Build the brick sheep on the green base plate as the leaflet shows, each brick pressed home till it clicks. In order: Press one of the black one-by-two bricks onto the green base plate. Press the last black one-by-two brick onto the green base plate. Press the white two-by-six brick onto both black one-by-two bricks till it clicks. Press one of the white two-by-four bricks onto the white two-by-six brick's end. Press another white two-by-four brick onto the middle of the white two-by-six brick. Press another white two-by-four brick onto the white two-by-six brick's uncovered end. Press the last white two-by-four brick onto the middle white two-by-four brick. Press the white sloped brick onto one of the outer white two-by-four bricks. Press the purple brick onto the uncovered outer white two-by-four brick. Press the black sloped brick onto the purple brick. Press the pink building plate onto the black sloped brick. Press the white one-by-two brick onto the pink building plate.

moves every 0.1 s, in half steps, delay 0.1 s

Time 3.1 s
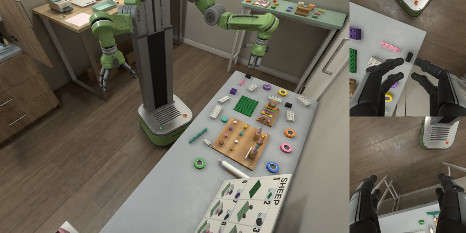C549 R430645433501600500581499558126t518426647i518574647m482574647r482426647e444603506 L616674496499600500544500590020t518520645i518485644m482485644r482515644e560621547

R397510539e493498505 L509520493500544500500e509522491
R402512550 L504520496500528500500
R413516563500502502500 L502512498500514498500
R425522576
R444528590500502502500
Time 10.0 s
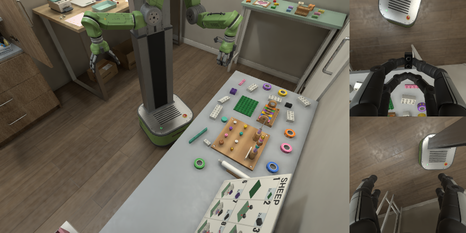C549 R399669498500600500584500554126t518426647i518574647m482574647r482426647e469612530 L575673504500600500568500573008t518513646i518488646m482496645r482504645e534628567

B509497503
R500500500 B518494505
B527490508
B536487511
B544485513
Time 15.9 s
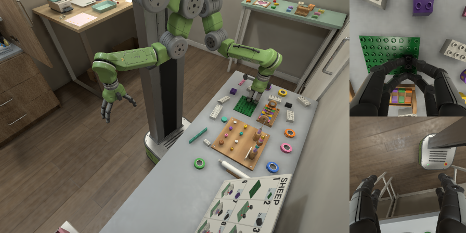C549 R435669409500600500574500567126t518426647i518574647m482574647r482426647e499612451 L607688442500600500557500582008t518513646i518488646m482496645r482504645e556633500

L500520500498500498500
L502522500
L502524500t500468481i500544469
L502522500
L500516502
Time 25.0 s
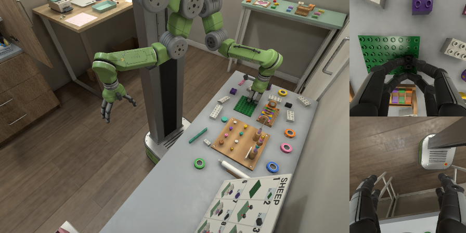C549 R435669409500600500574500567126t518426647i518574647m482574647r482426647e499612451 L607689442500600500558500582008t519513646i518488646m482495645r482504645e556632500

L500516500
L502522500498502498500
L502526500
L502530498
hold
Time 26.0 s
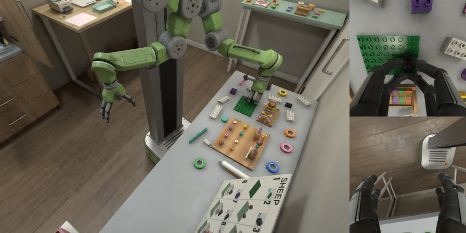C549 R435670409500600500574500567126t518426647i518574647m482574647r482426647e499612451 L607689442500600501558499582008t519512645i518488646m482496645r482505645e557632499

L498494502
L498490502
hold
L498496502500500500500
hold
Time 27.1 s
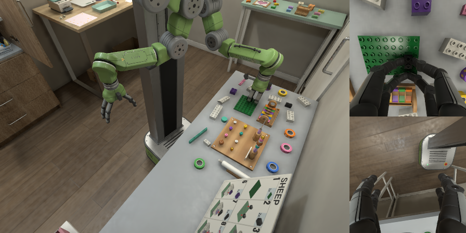C549 R435669409500600500574500567126t518426647i518574647m482574647r482426647e499612451 L607688442500600500558500582008t519513646i518488646m482496645r482504645e556632500

L498504502
hold
L500504500
L500506500
L500508500498500500500
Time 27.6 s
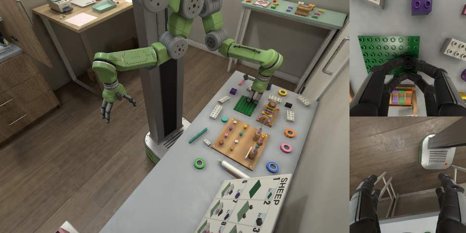C549 R435669409500600500574500567126t518426647i518574647m482574647r482426647e499612451 L607689442500600500558500582008t519513645i518488646m482496645r482504645e556632500

L500512502498500498500
L500516500
L502522500
L502526500498500500500
L502530500
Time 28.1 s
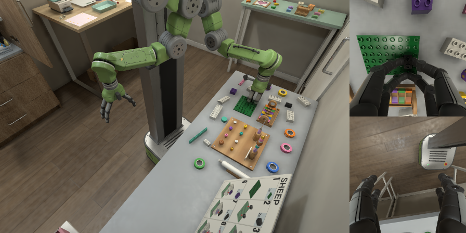C549 R434670409500600500574500567126t518426647i518574647m482574647r482426647e499612452 L607689442501600500558499582008t519512645i518488646m482496645r482504645e557632499

L502530498498500500500
hold
L500522500
L500512500500500502500
L498504502500500504500
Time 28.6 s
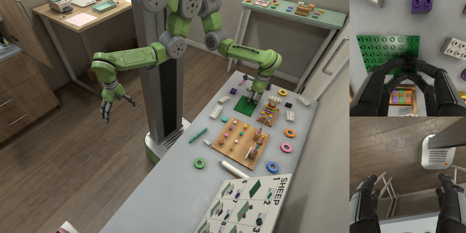C549 R435670409500600500574500567126t518426647i518574647m482574647r482426647e499612452 L607689442501600500558499581008t519512645i518488646m482496645r482504645e557632499

L498498502
L498494502
L498490502
hold
L498496502
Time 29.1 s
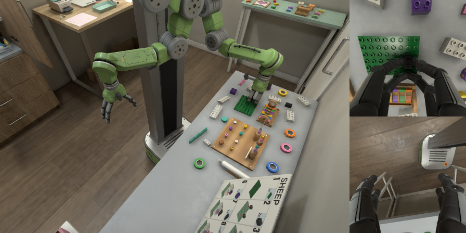C549 R435669409500600500574500567126t518426647i518574647m482574647r482426647e499612451 L607688442500600500558500581008t519513645i518488646m482496645r482504645e556632500

hold
hold
hold
L500502502t500483492i500525487m500523486r500477486
L500506502t500499500i500501500m500501500r500499500
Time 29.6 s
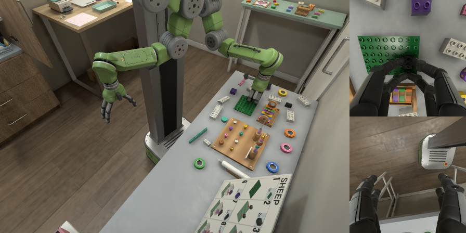C549 R435669409500600500574500567126t518426647i518574647m482574647r482426647e499612451 L607688442500600500558500581009t519513646i518488646m482495645r482505645e556632500

L498506500t500501500i500499500m500499500r500501500
L498504500t500501500i500499500m500499500r500501500
Lt500501499i500499499m500499499r500501499
L500500502t500502499i500498499m500498499r500502499
L500498502t500509500i500491500m500488500r500512500
L500496502t500511501i500489501m500485501r500515501
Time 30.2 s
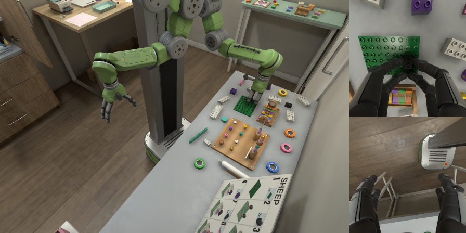C549 R435669409500600500574500567126t518426647i518574647m482574647r482426647e499612451 L607689442500600500558500581015t519516646i518485646m482492645r482508645e556632500

L498494502t500507501i500492501m500487501r500513501
L498490500t499501501
L500472500r500504500e504500496
L504454500m500498500e507496491
L527446495500498500500
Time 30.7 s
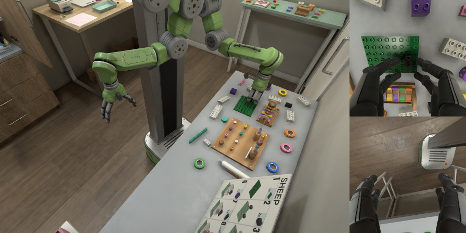C549 R435669409500600500574500567126t518426647i518574647m482574647r482426647e499612451 L607684442500600499558500581033t518524647i518476647m482477646r482523646e557632499

L553444490
L576452486502496500500
L588462484
L595476482500494500500
L597490482500492500500
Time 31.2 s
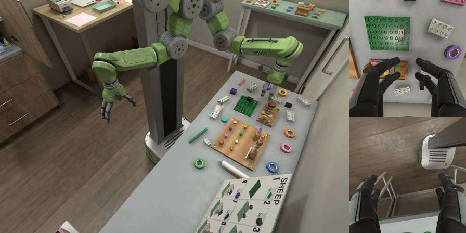C549 R435669409500600500574500567126t518426647i518574647m482574647r482426647e499612451 L625672439500600500556500583032t518524647i518476647m482476646r482524646e572626487

L596500484500492498500
L594508486498490498500
L586514487498490498500
L572518490500492498500
L549524491500494498500
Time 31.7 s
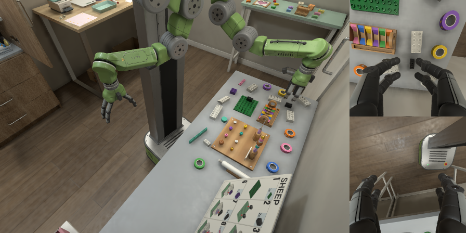C549 R435669409500600500574500567126t518426647i518574647m482574647r482426647e499612451 L649673434499600500549501587032t518524647i518476647m482476646r482524646e588620479

L527524495498496496500
L508516499
hold
hold
hold
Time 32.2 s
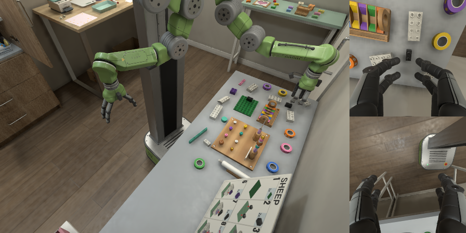C549 R435669409500600500574500567126t518426647i518574647m482574647r482426647e499612451 L657678433500600500546500589032t518524647i518476647m482476646r482524646e593619477

hold
L502516500500504500500t500498499i500502500m500502500r500498500
L506532501500508500500t500496499i500504499m500504499r500497499
L504538500500506500500t500491497i500512496m500511497r500489497
L502540500500504500500t500499500i500502500m500501500r500499500
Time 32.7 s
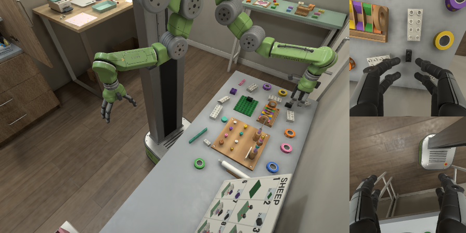C549 R435669409500600500574500567126t518426647i518574647m482574647r482426647e499612451 L658682433500600500549500587027t518521646i518478646m482479646r482522646e594619476

L500534502t500502501i500498501
L498524502i500495502m500495502r500504502
Lr500502501
L498500502
hold
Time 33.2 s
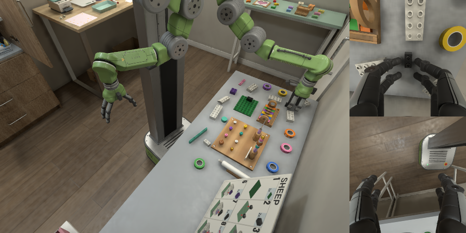C549 R435669409500600500574500567126t518426647i518574647m482574647r482426647e499612451 L658689433499600500550500586027t518521647i518479646m482478646r482522646e594620476

hold
hold
hold
L498498500
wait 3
Lt500495500i500504500m500505500r500496500
hold
L498500502t500495500i500505500m500505500r500496500
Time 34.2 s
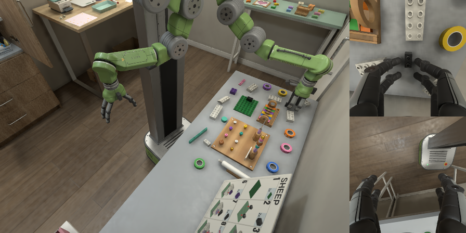C549 R435669409500600500574500567126t518426647i518574647m482574647r482426647e499612451 L658689433500600500550500586025t518520647i518479646m482479647r482521646e594620476

L498502502t500495500i500505500m500505500r500496500
Lt500495500i500504500m500505500r500496500
L498500500t500495500i500505500m500505500r500496500
L498500500t501500500i500499500m500505500r500495500
Lm500505500
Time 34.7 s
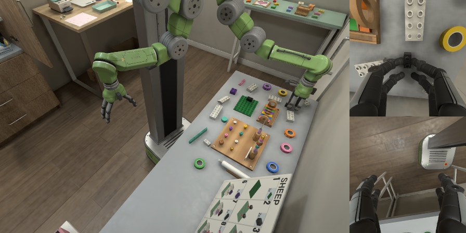C549 R435669409500600500574500567126t518426647i518574647m482574647r482426647e499612451 L658690433500600500550500586013t518513647i518485647m482487647r482514646e594620476

Lt500501499i500500499m500505500r500495500
Lm500505500r500495500
Lm500505500r500495500
L498494502r500495500
L498482502t500494498i500508497m500509496r500492496
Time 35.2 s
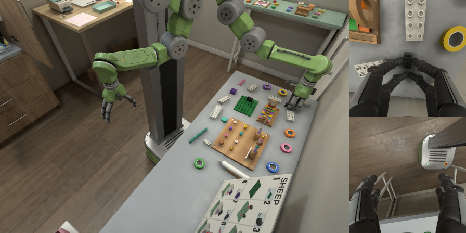C549 R435669409500600500574500567126t518426647i518574647m482574647r482426647e499612451 L658690433500600500550500586015t518515646i518484646m482494647r482508647e594620476

L500468500t500481491i500527487m500527483r500474484
L498456500t500471483i500540475m500540469r500461470
L498452502t500469480i500543470m500542464r500459466
L498468502t500469481i500542471m500541465r500459467
Lr500460468
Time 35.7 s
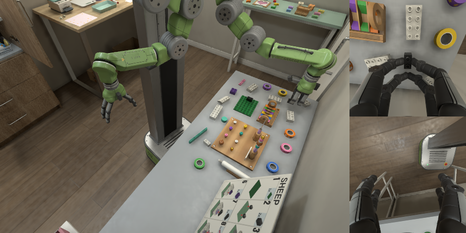C549 R435669409500600500574500567126t518426647i518574647m482574647r482426647e499612451 L658680433500600500550500586009t518512645i518487645m482496645r482505645e594619476

Lm500541466
Lt500470482
L496496502
L486482500
L470466499500502500500
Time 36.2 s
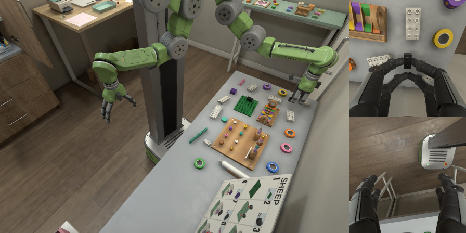C549 R435669409500600500574500567126t518426647i518574647m482574647r482426647e499612451 L657680433500600500550500587009t518512645i518487645m482496645r482505645e594619476

L448458496500504500500
L428460494500504500500e455518511
L416466493e448520514
L407476490500502500500
L403490489
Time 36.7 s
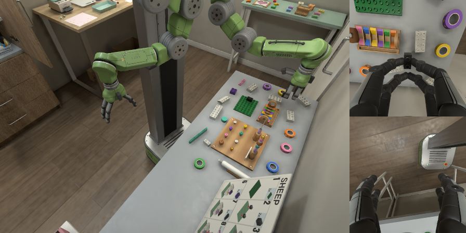C549 R435669409500600500574500567126t518426647i518574647m482574647r482426647e499612451 L642670432501600500552500585009t518512645i518487645m482496645r482505645e583622479

L403504489502502502500
L403514487
L403524489
L404528491500502502500
L408528492
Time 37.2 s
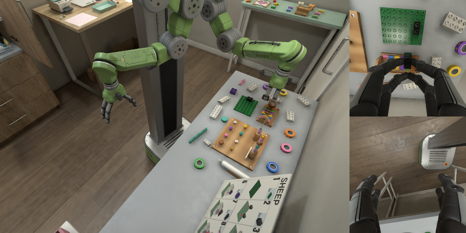C549 R435669409500600500574500567126t518426647i518574647m482574647r482426647e499612452 L613673428501600500554499584009t518512645i518487645m482496645r482505645e565627488

L420528493500502502500
L434526495
L456526497
L476524497
L490514499
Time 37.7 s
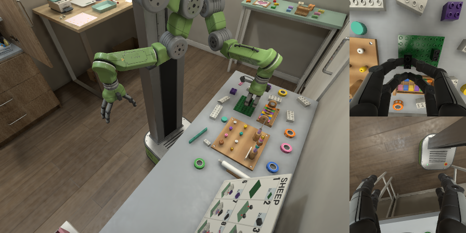C549 R435669409500600500574500567126t518426647i518574647m482574647r482426647e499612452 L596680426500600500555500584009t518511645i518487645m482496645r482505645e559629493

hold
hold
hold
hold
L500508502
L500516502
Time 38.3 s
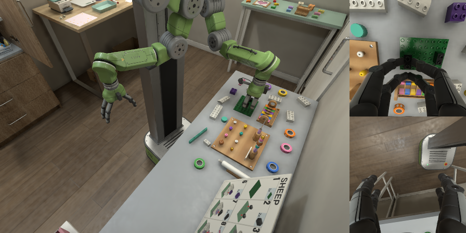C549 R435669409500600500574500567126t518426647i518574647m482574647r482426647e499612451 L595681426500600500555500584009t518511645i518487645m482496645r482505645e558630493

L500518502
L500518502
L500516502
L500510502
L500504502
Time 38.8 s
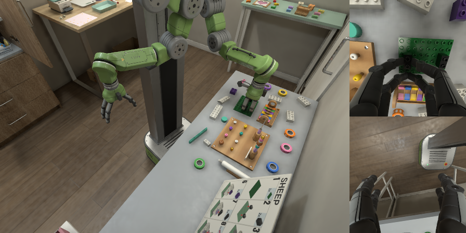C549 R435669409500600500574500567126t518426647i518574647m482574647r482426647e499612451 L595686427500600500555500584009t518511645i518487645m482496645r482505645e558631494

hold
hold
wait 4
L500502502
L500504502
hold
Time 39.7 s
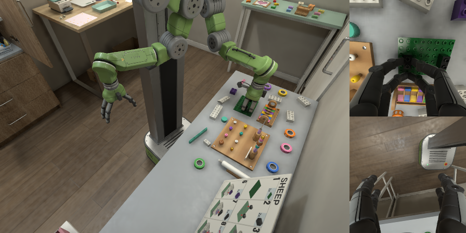C549 R435669409500600500574500567126t518426647i518574647m482574647r482426647e499612451 L595687427500600500555500584009t518511645i518487645m482496645r482505645e558631494

L498502502
L498502502
L500502502
L500504500
L500506500498502498500
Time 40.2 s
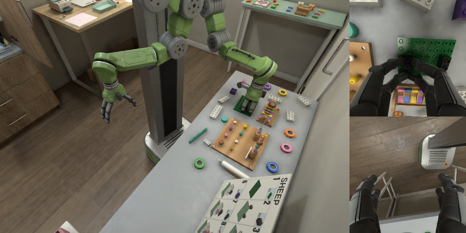C549 R435669409500600500574500567126t518426647i518574647m482574647r482426647e499612451 L595688427500600500555500584009t518512645i518487645m482496645r482505645e558631494

L500510502
L500514502
L500516500
L502518500498500498500
hold
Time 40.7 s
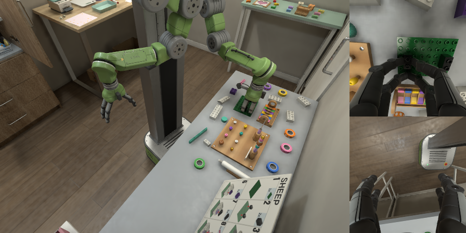C549 R435669409500600500574500567126t518426647i518574647m482574647r482426647e499612452 L596689426501600499555500583008t518511645i518487645m482496645r482505645e558631494

hold
L500512500502498500500
L500506502502498502500
L500500502
L498494502
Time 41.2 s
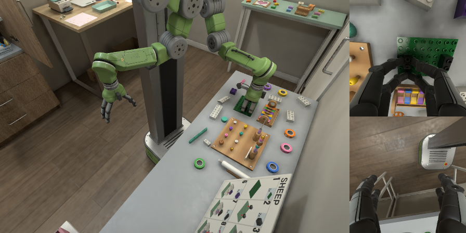C549 R435670409500600500574500567126t518426647i518574647m482574647r482426647e499612451 L596689426500600500555500583009t518511645i518487645m482496645r482505645e558631494

L498490502500500500500
L498488502
L500492502
hold
hold
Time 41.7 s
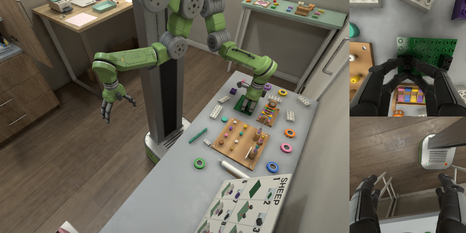C549 R435669409500600500574500567126t518426647i518574647m482574647r482426647e499612451 L595687427500600500555500584009t518511645i518487645m482496645r482505645e558631494

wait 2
L498504502t500484492i500524488m500524486r500477487
L498508502t501500500i500501500m500501500r500499500
L500508502t500501500i500499500m500499500r500501500
Lt500501500i500499500m500499500r500501500
Lt500501499i500499499m500499499r500501499
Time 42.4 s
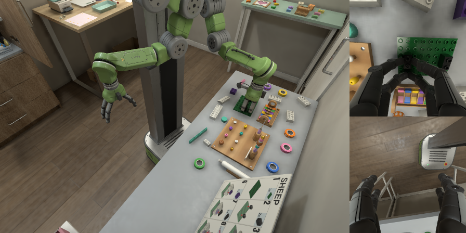C549 R435669409500600500574500567126t518426647i518574647m482574647r482426647e499612451 L595689427500600500555500583013t519514646i518485646m482494647r482507646e558631494

Lt500502499i500498499m500498499r500502499
L498498502t500510500i500491500m500488500r500512500
L498494500t500515501i500485501m500480501r500519501
L500494500t500516501i500484501m500478501r500520501
L500490502t500509501i500490501r500514501
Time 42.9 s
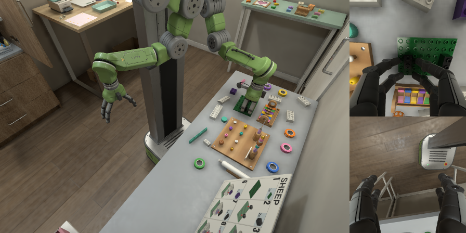C549 R435669409500600500574500567126t518426647i518574647m482574647r482426647e499612451 L595688427500600500555500583041t518529646i518471646m482476647r482524646e558631494

L500472502t500503501i500497501m500492500
L496456500500506500500e502496496
L482458500500528500500m500498500e498498498
L466468500500550500500r500501500e494498503
L456478499502562500500e491498507
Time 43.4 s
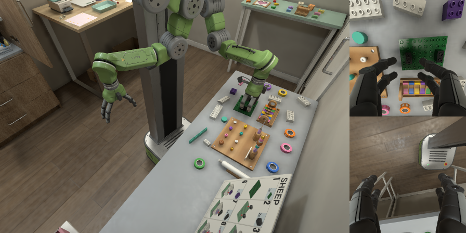C549 R435669409500600500574500567126t518426647i518574647m482574647r482426647e499612451 L593680426500600499567500575048t518532647i518468647m482468647r482531647e558630494

L450484496502566500500e491500507
L442490498500568502500e489502511
L436492497500568502500e489504513
L428492496500568500500e489504511
L422494497500568500500e491502511
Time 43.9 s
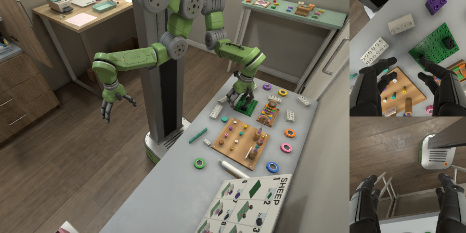C549 R435669409500600500574500567126t518426647i518574647m482574647r482426647e499612451 L575676425501600500599500513047t518532647i518468647m482468647r482532647e554631498

Re500498500 L424494498500568502500e493504507
L428494498500566502500
L440498497500560502500
L452502499502552502500
L466508498500538500500
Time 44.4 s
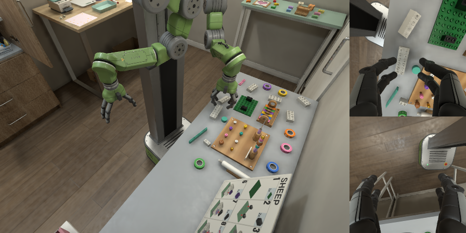C549 R435670409500600500574500567126t518426647i518574647m482574647r482426647e499612451 L558675425500600500591500459047t518532647i518468647m482468647r482532647e553632499

L478516500500524500500
L490512501500512502500
hold
hold
hold
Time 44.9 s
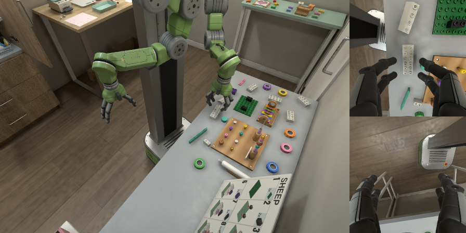C549 R435669409500600500574500567126t518426647i518574647m482574647r482426647e499612451 L554677424500600500584500445047t518532647i518468647m482468647r482532647e552633499

hold
hold
hold
L502500502
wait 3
L500516500t500497499i500504499m500504499r500496499
L500532498500498500500t500493498i500510498m500509498r500491498
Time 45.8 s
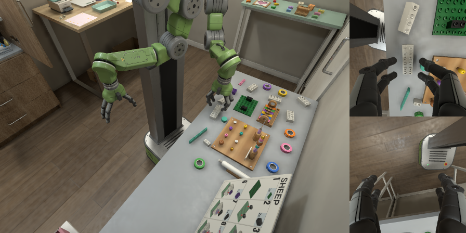C549 R435669409500600500574500567126t518426647i518574647m482574647r482426647e499612451 L554678424500600500584500445047t518532647i518468647m482468647r482532647e552633500

L500540498500496498500t500498499i500503499m500503499r500497499
L500542500t500501501i500498501m500498501r500502501
L498536502t500503501m500496501
L500524502
L500512502i500499500
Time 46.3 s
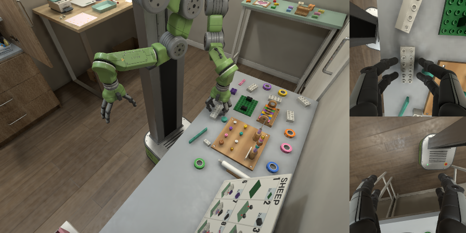C549 R435669409500600500574500567126t518426647i518574647m482574647r482426647e499612451 L554688424500600500585500447043t518530647i518471647m482470646r482529647e552635500

hold
hold
hold
Lt500495500i500505500m500505500r500495500
L500500500
L500502500500500502500t500495500i500505500r500495500
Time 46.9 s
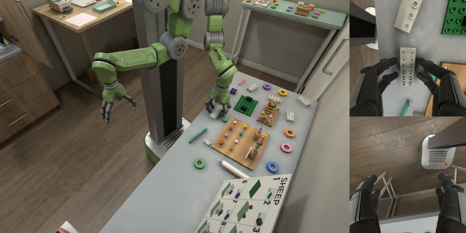C549 R435669409500600500574500567126t518426647i518574647m482574647r482426647e499612451 L554689424500600500585500447039t518527646i518472647m482472646r482528647e552635501

Lt500495500i500505500m500505500r500495500
L500502502t500495500i500505500r500495500
Lt500495500i500505500m500504500r500495500
Lt500501500i500501500m500499500r500498500
L500496502t500487495i500519493m500518494r500482493
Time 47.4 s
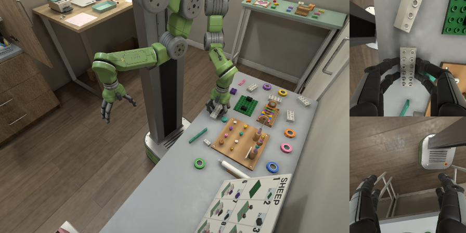C549 R435669409500600500574500567126t518426647i518574647m482574647r482426647e499612451 L554690424500600500585500447029t518522647i518477647m482477647r482522647e552635501

L500486502t500475488i500536481m500535483r500465482
L500472500t500466482i500547470m500546472r500455471
L500458502i500546471
L500452500i500545472m500544473r500456473
L500468500
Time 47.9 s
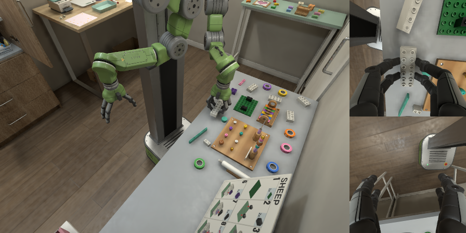C549 R435669409500600500574500567126t518426647i518574647m482574647r482426647e499612451 L554683424499600500585500447025t519520646i518479646m482479646r482520646e552634500

L500488502
hold
hold
L515488506
L535480512
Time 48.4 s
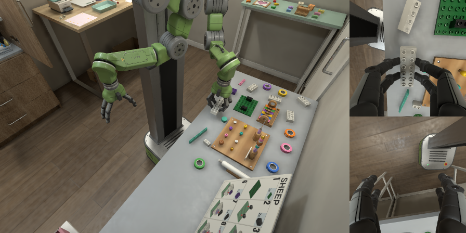C549 R435670409500600500574500567126t518426647i518574647m482574647r482426647e499612451 L555679424499600500585500447025t519520646i518479646m482479646r482520646e553633500

L560486521
L580496527
L591500530500502498500
L595502531
L595502531
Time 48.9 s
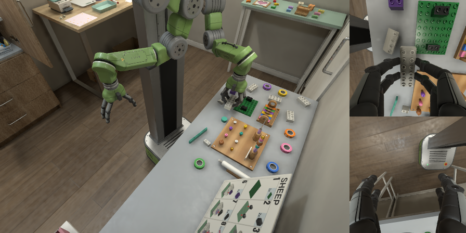C549 R435669409500600500574500567126t518426647i518574647m482574647r482426647e499612451 L577677431499600500584501446025t519520646i518479646m482479646r482520646e553633502

L593502530
L582506527500502498500
L564510521
L539516512
L517520506
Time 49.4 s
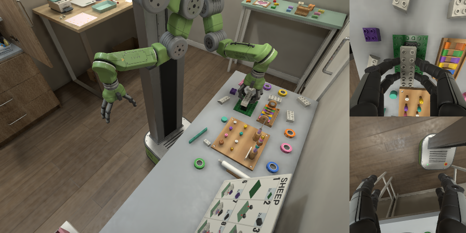C549 R435669409500600500574500567126t518426647i518574647m482574647r482426647e499612451 L596679437499600500584501445025t519520646i518479646m482479646r482520646e555634500

L506514503
hold
hold
hold
hold
hold
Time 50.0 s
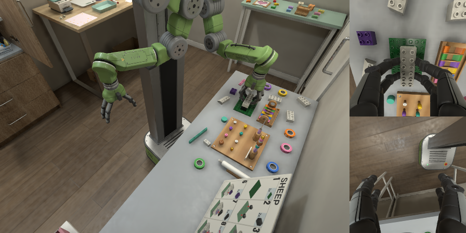C549 R435669409500600500574500567126t518426647i518574647m482574647r482426647e499612451 L598682437500600500584500445025t519520645i518479646m482479646r482520646e555635500

hold
L498502502
L496504502500498500500
L496504502
L498504500
hold
L498504502
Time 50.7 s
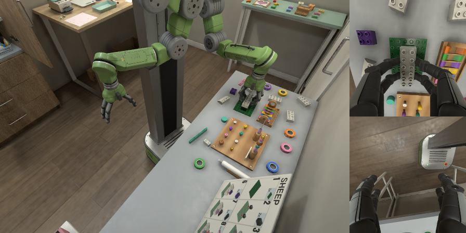C549 R435669409500600500574500567126t518426647i518574647m482574647r482426647e499612451 L597682437500600500584500446025t519520645i518479646m482479646r482520646e555635500

L498506502
hold
L500508502
L500510502
L500514502
